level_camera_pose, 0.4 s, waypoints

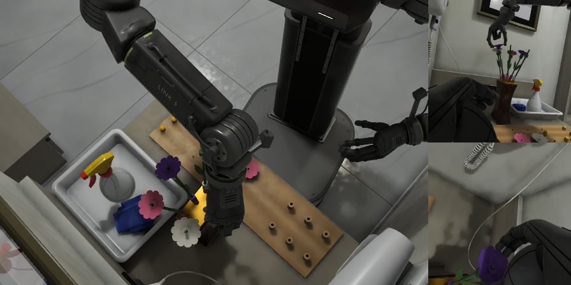R -39 818 210, -31 93 18, 22 26 -94, 48, tips 15 11 105, 18 72 105, 3 70 106, -8 34 55, -18 33 50. L 255 987 419, -82 47 33, 53 40 75, 81, tips 13 11 103, 17 -89 104, 3 -90 106, -11 -90 102, -24 -88 86. Base. Camera 1912, -6 92 38, 100 6 0
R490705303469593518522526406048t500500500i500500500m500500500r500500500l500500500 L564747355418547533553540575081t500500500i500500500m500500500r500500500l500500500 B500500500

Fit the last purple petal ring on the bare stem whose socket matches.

R490706303469593518522526406033t499503500i500498500m500499500r500500499 Lt500501500
